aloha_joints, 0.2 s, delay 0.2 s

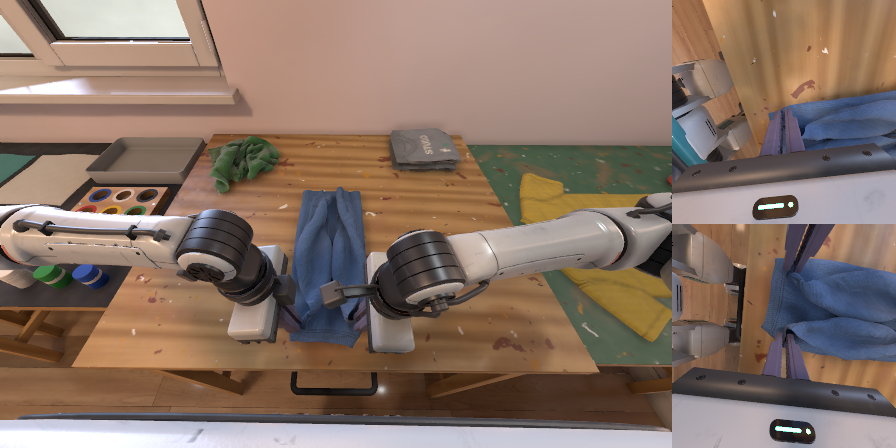R joints 73 31 -92 133 -116 84 12, 295 -44 836, 10 16 -98, 99 1 10, 8. L joints 74 41 -91 134 73 -80 3, 291 84 837, 0 -18 -98, 100 1 0, 6. Torso joints 342. Base. Camera 145 1 1306, 64 1 -77, 1 -100 0
[1.290, 0.718, -1.593, 2.333, 1.269, -1.392, 0.053, 0.05, 1.278, 0.536, -1.612, 2.321, -2.019, 1.470, 0.201, 0.06, 0.342, 0.000, 0.000, 0.000]

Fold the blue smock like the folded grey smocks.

[1.297, 0.720, -1.586, 2.334, 1.282, -1.397, 0.052, 0.06, 1.284, 0.541, -1.605, 2.319, -2.006, 1.472, 0.194, 0.05, 0.342, 0.000, 0.000, 0.000]
